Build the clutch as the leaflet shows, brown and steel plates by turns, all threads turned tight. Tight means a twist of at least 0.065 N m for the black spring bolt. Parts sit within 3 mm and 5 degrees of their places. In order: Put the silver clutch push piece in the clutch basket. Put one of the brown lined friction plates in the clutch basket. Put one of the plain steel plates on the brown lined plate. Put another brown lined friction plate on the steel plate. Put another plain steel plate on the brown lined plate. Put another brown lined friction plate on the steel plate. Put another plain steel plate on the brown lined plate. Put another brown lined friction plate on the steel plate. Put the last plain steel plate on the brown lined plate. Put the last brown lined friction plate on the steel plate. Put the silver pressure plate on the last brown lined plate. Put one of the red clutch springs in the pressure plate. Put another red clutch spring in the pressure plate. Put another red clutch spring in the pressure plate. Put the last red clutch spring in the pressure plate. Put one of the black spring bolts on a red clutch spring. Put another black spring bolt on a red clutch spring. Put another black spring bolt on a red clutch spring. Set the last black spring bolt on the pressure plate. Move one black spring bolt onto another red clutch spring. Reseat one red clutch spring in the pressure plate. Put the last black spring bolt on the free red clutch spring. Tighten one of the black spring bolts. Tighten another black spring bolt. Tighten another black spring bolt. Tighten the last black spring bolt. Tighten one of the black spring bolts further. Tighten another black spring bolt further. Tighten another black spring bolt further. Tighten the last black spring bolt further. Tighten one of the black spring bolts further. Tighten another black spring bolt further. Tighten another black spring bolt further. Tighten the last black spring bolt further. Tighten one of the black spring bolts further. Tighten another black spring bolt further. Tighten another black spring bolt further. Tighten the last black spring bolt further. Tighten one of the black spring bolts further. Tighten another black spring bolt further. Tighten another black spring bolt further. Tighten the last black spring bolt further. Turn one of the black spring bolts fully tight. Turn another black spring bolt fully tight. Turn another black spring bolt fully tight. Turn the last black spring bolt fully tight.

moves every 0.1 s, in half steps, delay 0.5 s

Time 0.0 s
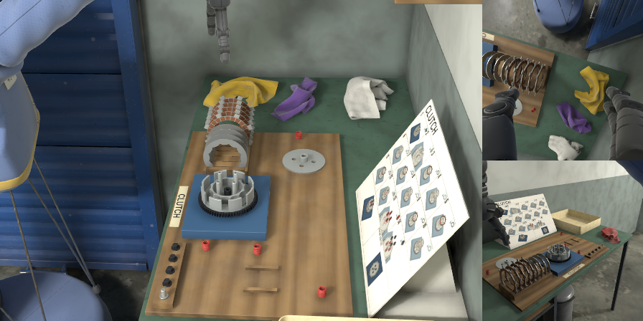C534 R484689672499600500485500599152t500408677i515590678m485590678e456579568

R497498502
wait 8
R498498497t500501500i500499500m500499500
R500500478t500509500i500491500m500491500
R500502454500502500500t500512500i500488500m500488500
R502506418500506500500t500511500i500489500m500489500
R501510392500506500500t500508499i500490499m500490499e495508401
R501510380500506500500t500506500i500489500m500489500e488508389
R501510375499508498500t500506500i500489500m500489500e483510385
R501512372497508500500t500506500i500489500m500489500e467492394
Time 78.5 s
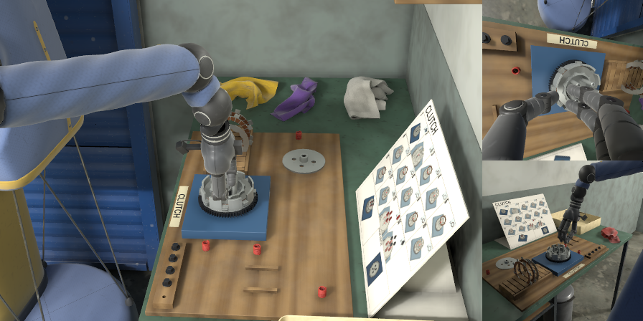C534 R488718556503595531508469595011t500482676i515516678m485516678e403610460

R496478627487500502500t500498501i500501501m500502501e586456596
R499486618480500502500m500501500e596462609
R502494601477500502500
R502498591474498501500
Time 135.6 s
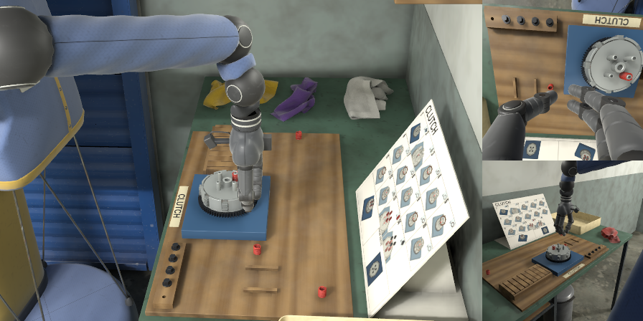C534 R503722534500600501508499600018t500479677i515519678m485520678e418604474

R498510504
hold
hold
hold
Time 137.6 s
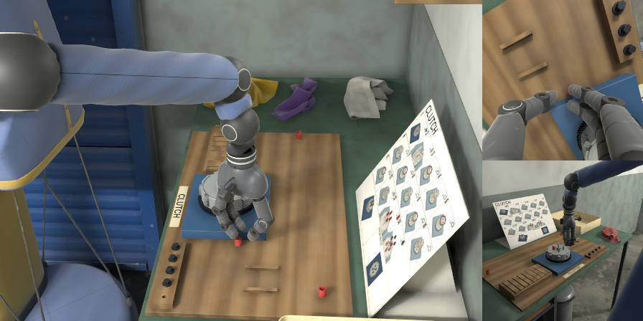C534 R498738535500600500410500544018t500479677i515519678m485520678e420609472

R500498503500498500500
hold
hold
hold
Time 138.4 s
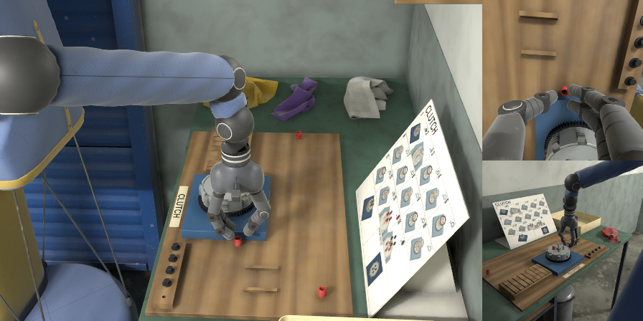C534 R496739537500600500400500507018t500479677i515519678m485520678e420610471

R501526502
R503530500t500505500i500495500m500500503
R503530500t500506500m500501504
Rt500506500i500495500m500502504
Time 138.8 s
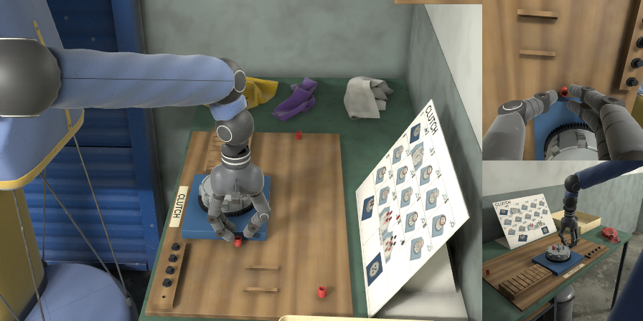C534 R496740536499600501400499507018t500479677i515519678m485519677e420611471

Ri500496500
hold
Rm500503505
Rt500502499i500498499m500506504
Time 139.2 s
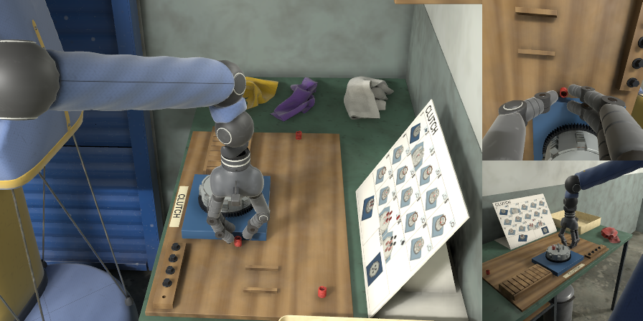C534 R495741536499600502400499507013t500483677i515516678m485519674e420612471

Rt500505498i500496499m500504504
Rt500509496i500494497m500501503
Rt500508496i500494497m500499503
Rm500499504
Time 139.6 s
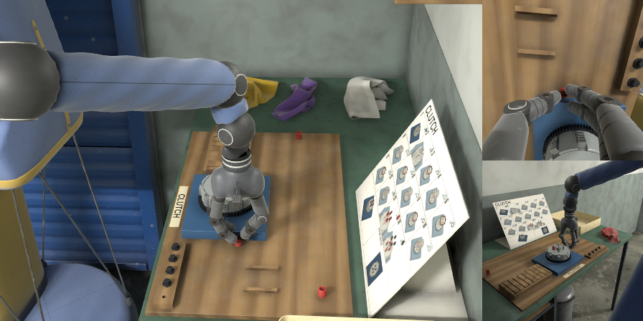C534 R496741536499600502400498507008t500486677i515513678m485520674e421612471

Ri500498499
hold
hold
hold
hold
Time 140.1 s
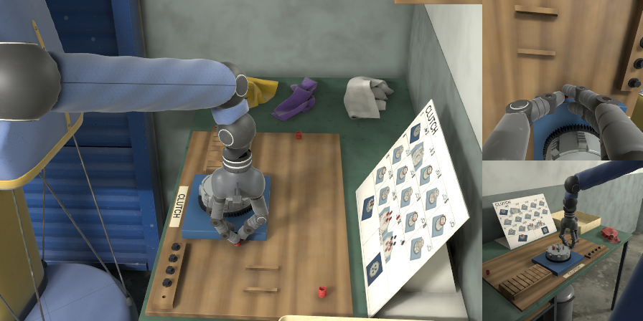C534 R496741536499600502400498507000t500494673i515508676m485521672e421612471

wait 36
R501518502
R501504502
R500484503495504496500
R496458508496512498500e488476504
R491434516498524497500m500498501e485466506
R488430525499544498500i500498500e487470506
R487442534500562500500t500492504i500505503m500501502
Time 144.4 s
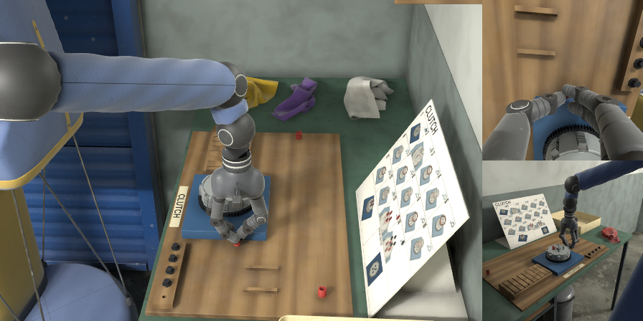C534 R496741536499600502400499507000t500494673i515508676m485521673e421612471

R487454538500570500500m500499502
R487456538500570500500t500493503m500498501
R487458541500572500500i500502500m500496500e505488511
R484460543501572502500m500495500e508486514
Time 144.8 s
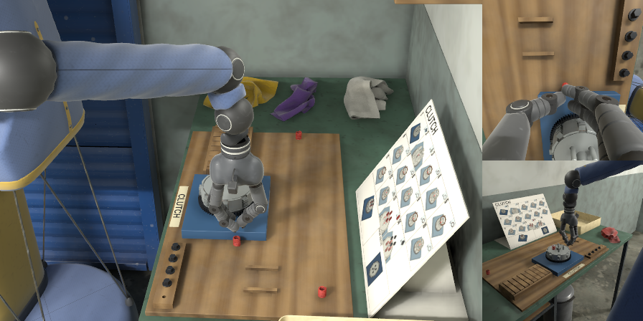C534 R495730539500600500403500524000t500494673i515508676m485520676e418606472

R482464551501572502500m500495500e509472523
R481468557501570502500m500495500e510462532
R479478568500570500500m500497500e517472535
R475490576500566500500e527494528
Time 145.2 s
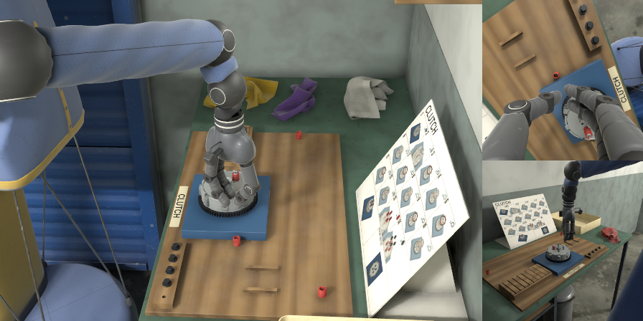C534 R493721546501600500427501568006t500486677i515512678m485519678e418603474

R475498573501556502500e532504524
R479502564501546502500e529506521
R484508547503532500500
R488512532502520499500
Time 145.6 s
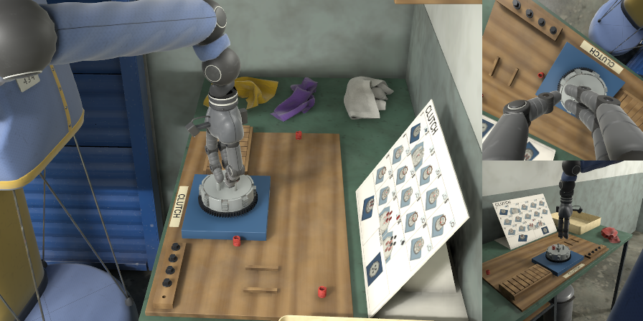C534 R489715558500600500470500595004t500486677i515512678m485513678e420596480

R494514516500510500500
R497516507
R500510503
R498504501
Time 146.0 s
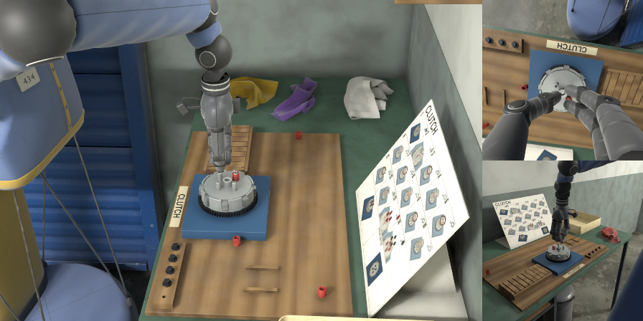C534 R485716570500600500503500600004t500486677i515512678m485513678e426597485

hold
hold
hold
hold
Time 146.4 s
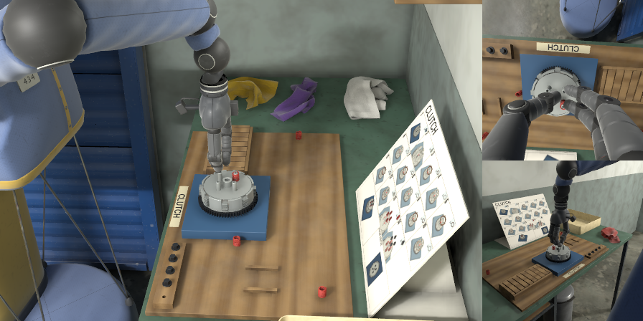C534 R485719572500600500508500600004t500486677i515512678m485513678e429598486

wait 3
R500486500500494500500t500492500i500508500m500508500
R501474494500484500500
R505476482500462500500e480486489
R508488470500442500500e478490486
R513496462500430500500e479496483
